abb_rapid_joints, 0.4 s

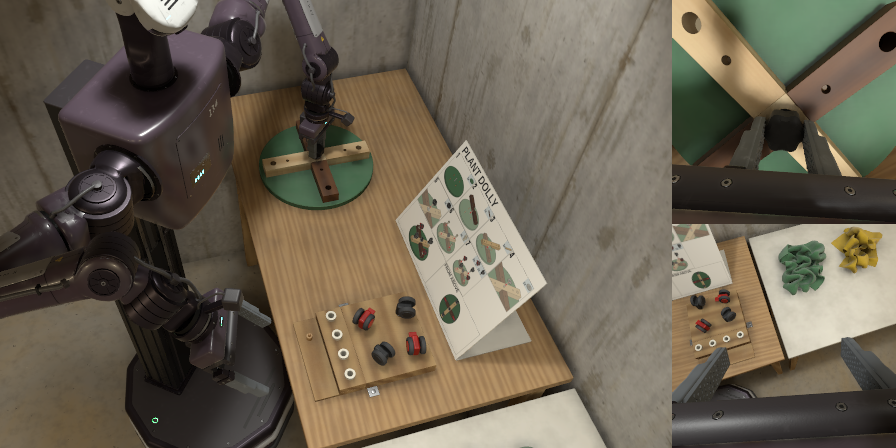R joints 80 113 -53 143 -63 15 -71, 390 -312 445, 60 24 -76, 40 -91 3, 110. L joints 32 107 -95 118 -27 -11 -94, 160 470 73, 0 0 -100, -13 -99 0, 35. Torso joints 871. Base. Camera 650 -731 1393, -21 58 -79, 93 37 3
T_ROB_R: MoveAbsJ [80.0,113.1,-52.6,143.4,-62.5,14.5,-71.5], vmax, fine, tool0;
T_ROB_R: g_MoveTo 110.0;
T_ROB_L: MoveAbsJ [31.6,106.9,-95.3,117.9,-26.9,-10.8,-93.7], vmax, fine, tool0;
T_ROB_L: g_MoveTo 35.4;
Set_torso [871.1];
Set_base [0.0,0.0,0.0];

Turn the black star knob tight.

T_ROB_R: MoveAbsJ [80.1,113.1,-52.4,143.3,-62.7,14.7,-71.4], vmax, fine, tool0;
T_ROB_L: MoveAbsJ [28.1,107.0,-92.6,117.9,-25.9,-9.8,-144.9], vmax, fine, tool0;
T_ROB_L: g_MoveTo 51.4;
Set_torso [870.1];
